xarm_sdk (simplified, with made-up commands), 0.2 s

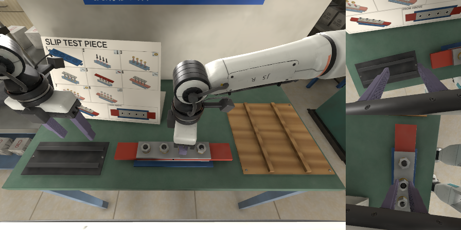R 354 -33 874, 0 0 -100, -99 11 0, 26. L 375 292 914, 0 0 -100, -8 -100 0, 80. Base. Head 0 53. Camera 144 0 1312, 61 0 -79, 0 -100 0
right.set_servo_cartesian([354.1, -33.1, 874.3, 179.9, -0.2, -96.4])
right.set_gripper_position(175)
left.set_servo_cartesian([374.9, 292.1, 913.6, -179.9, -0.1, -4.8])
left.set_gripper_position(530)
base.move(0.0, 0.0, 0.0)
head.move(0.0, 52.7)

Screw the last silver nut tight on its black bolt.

right.set_servo_cartesian([354.2, -32.0, 873.4, 180.3, -0.1, -124.9])
right.set_gripper_position(2)
left.set_servo_cartesian([375.0, 292.2, 914.0, -179.9, -0.1, -4.8])
